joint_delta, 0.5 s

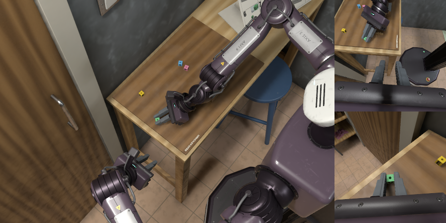R joints 96 18 -126 100 -11 -21 -70, 528 99 33, 46 58 -67, 79 -62 0, 16. L joints 51 83 -44 108 -77 39 30, 413 268 171, 0 -71 -70, -100 1 0, 22. Torso joints 691. Base. Camera 110 508 1361, 28 -31 -91, -77 -64 -2

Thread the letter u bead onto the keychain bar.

R575605534658374384644496 B500500500
